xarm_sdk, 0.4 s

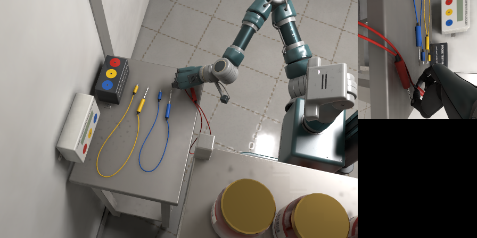R 500 -174 6, 39 -51 -77, 80 60 1, 1, tips 18 35 106, 18 57 108, 6 45 62, -10 43 55, -22 42 50. Base. Camera 392 529 1211, 6 -41 -91, -98 -22 3
arm.set_servo_cartesian([499.7, -174.4, 6.2, 179.4, 39.7, 126.8])
arm.set_gripper_position(7)
arm.move_thumb(17.7, 35.1, 106.1)
arm.move_index(18.4, 56.9, 108.1)
arm.move_middle(6.2, 45.1, 61.8)
arm.move_ring(-10.1, 43.4, 55.1)
arm.move_little(-21.8, 42.0, 50.3)
base.move(0.0, 0.0, 0.0)

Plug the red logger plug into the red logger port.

arm.set_servo_cartesian([499.8, -174.4, 2.7, 179.4, 39.7, 126.9])
arm.set_gripper_position(0)
arm.move_thumb(19.5, 47.0, 99.1)
arm.move_index(21.4, 44.9, 100.1)
arm.move_middle(6.2, 45.1, 62.8)
arm.move_ring(-10.2, 43.4, 56.1)
arm.move_little(-22.3, 42.0, 49.7)
base.move(0.2, 0.0, 0.0)
